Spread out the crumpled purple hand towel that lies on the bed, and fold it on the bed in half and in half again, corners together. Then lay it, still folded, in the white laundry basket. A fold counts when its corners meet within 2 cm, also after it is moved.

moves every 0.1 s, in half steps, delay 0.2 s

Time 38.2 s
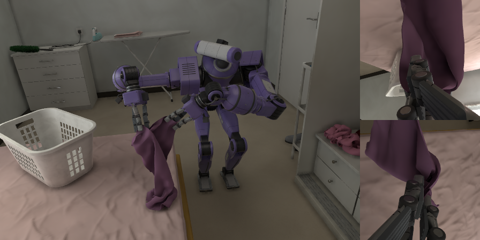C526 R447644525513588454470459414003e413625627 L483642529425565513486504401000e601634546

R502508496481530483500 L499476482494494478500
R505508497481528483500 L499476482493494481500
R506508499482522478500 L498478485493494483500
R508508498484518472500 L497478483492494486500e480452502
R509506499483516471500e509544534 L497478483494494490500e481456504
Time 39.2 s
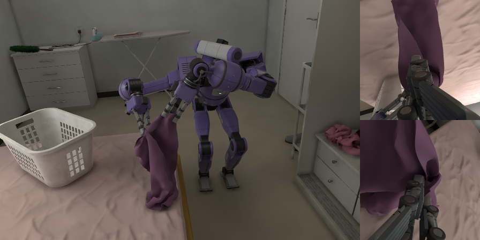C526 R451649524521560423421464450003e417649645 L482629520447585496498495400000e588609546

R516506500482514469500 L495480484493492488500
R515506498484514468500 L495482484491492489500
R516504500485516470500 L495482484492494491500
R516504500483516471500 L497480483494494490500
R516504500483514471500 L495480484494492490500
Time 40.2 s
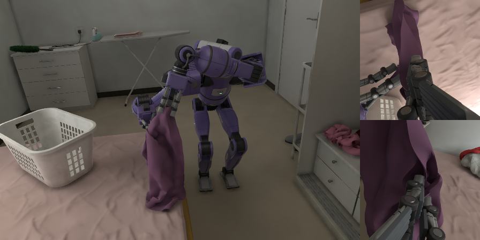C526 R458651523522524405403500477002e434679653 L479620512464591481509483402000e575595551

R498500501
hold
R498500501
R498500501
R498500501
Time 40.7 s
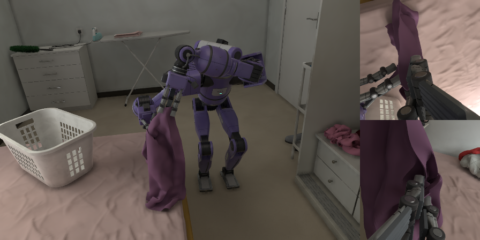C526 R458651523522524405403500478002e434679654 L480620512464591481509483402000e575595551

hold
hold
hold
hold
hold
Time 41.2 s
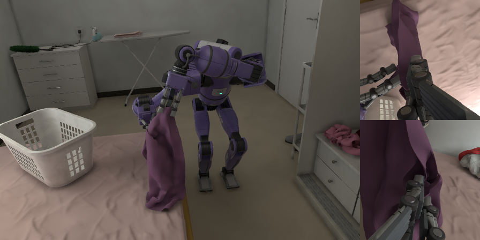C526 R458651523522524405403500478002e434679654 L480620512464591481509483402000e575595551

hold
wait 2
R500500500500500500540
R500500500500500500540
R500500500500500500540
R500500500500500500540
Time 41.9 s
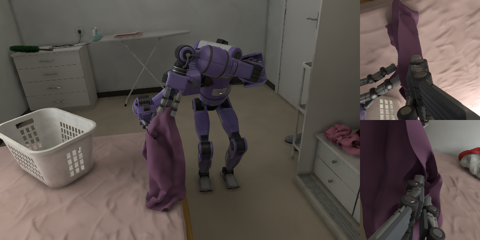C526 R458651523522524405403500477002e434679654 L480620512464591481509483402000e575595551

R500500500500500500540
R500500500500500500526
hold
hold
hold
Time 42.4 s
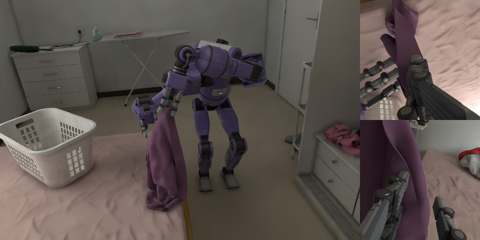C526 R458651523522524405403500477055e434679654 L480620512464591481509483402000e575595551

hold
R499500510
R491502533
R488508551
R487522554e529502569
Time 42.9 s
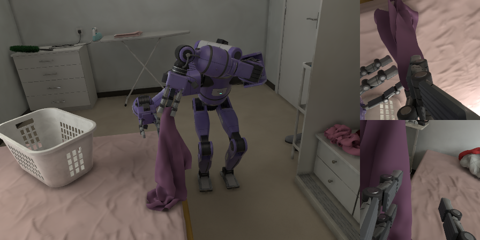C526 R458651525522524405403500477061e435679658 L480620512464591481509483402000e575595551

R490540546e539512567
R492564535496500498500
R496582528495500499500
R495592524495500499500
R495594524495500499500e556518544
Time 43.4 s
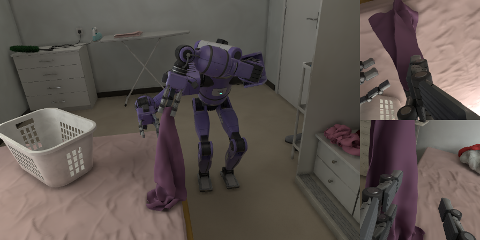C526 R455662537522522405403500478061e446682675 L480620512464591481509483402000e575595551

R495598524495500499500e559522537
R497582518e551522524
R499544510e526512508
Re505502501
hold
